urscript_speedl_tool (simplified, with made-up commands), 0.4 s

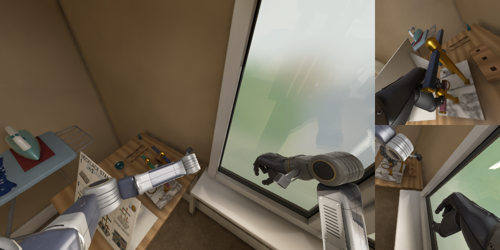R 268 480 285, 0 100 0, -35 0 94, 11, tips 15 29 124, 15 65 125, 6 43 74, -10 40 66, -22 39 60. L -117 665 381, -11 99 -1, 95 10 -31, 19, tips 15 -30 124, 24 -63 125, 7 -63 125, -10 -40 63, -21 -39 56. Base. Head 4 39. Camera 1544, 0 63 77, 100 0 0

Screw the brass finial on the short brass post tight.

right: speedl(in_tool([-0.001, 0.000, 0.001, 0.00, 0.00, 0.00]), a=5)
right: rq_move(227)
right: set_thumb([0.000, 0.000, 0.000])
right: set_index([0.000, 0.000, 0.000])
right: set_middle([0.000, 0.000, 0.000])
right: set_ring([0.000, 0.000, 0.000])
right: set_little([0.000, 0.000, 0.000])
left: speedl(in_tool([0.002, -0.002, 0.000, 0.06, 0.14, 1.23]), a=5)
left: rq_move(246)
left: set_thumb([0.001, -0.004, 0.000])
left: set_index([0.000, 0.003, -0.001])
left: set_middle([0.000, 0.003, 0.000])
left: set_ring([0.000, -0.001, -0.008])
left: set_little([-0.001, -0.001, -0.006])
set_base([0.000, 0.000, 0.000])
set_head([0.00, 0.00])
